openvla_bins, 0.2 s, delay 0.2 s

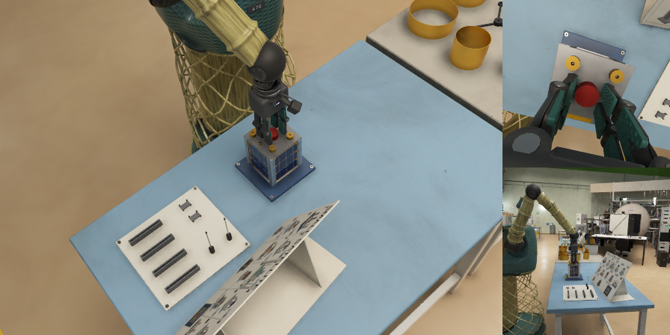R 51 -96 1289, 8 57 82, -77 56 -31, 35. Base. Camera 2056, -8 -57 -82

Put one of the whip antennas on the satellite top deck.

121 128 107 128 128 128 81 128 128 128
